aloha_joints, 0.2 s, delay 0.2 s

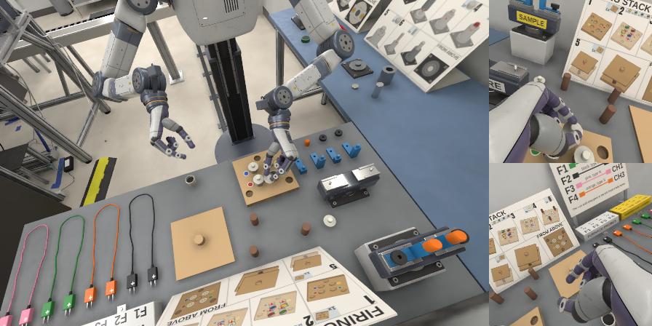R joints 9 47 -19 133 11 -66 111, 536 -224 196, 57 57 -59, 71 -71 0, 12, tips 15 28 125, 15 66 126, 7 43 74, -10 41 66, -21 39 60. L joints 43 24 -66 96 0 -56 123, 629 -14 84, 39 -66 -64, -87 -50 0, 2, tips 14 -34 124, 16 -58 126, 6 -44 69, -10 -41 62, -22 -40 56. Torso joints 764. Base. Camera 939 -105 665, -54 4 -84, 27 95 -13
[0.748, 0.412, -1.155, 1.677, -0.002, -0.984, 2.142, 0.02, 0.014, -0.034, 0.124, 0.016, -0.058, 0.126, 0.006, -0.044, 0.069, -0.010, -0.041, 0.062, -0.022, -0.040, 0.056, 0.151, 0.828, -0.328, 2.319, 0.196, -1.153, 1.930, 0.13, 0.015, 0.028, 0.125, 0.015, 0.066, 0.126, 0.007, 0.043, 0.074, -0.010, 0.041, 0.066, -0.021, 0.039, 0.060, 0.764, 0.000, 0.000, 0.000]

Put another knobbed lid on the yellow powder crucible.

[0.626, 0.523, -1.170, 1.910, -0.098, -1.073, 2.200, 0.00, 0.015, -0.040, 0.123, 0.017, -0.053, 0.124, 0.006, -0.044, 0.069, -0.010, -0.041, 0.062, -0.021, -0.040, 0.056, 0.151, 0.827, -0.329, 2.317, 0.193, -1.152, 1.930, 0.13, 0.015, 0.028, 0.125, 0.015, 0.066, 0.126, 0.007, 0.043, 0.074, -0.010, 0.041, 0.066, -0.021, 0.039, 0.060, 0.765, 0.000, 0.000, 0.000]
